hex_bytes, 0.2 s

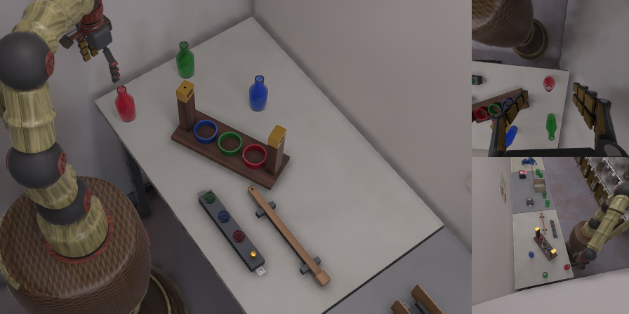R -348 1477 1117, 0 100 0, -69 0 73, 100. Base. Camera 1756, 1 87 49, 100 -1 0

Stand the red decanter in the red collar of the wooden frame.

7977EE93080981866B8C6800800800
